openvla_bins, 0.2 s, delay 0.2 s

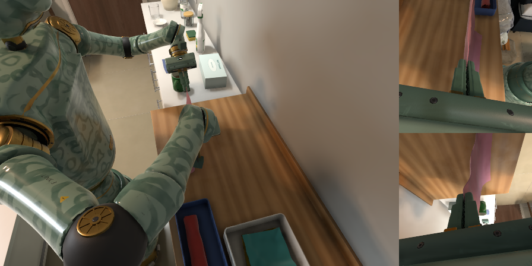R 1 5 701, 4 12 99, -97 25 1, 2. L -49 -168 853, 21 98 3, -98 21 1, 2. Base. Camera 767, -1 -64 -77

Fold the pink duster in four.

141 130 135 125 131 121 0 141 130 135 136 138 129 7 128 128 128
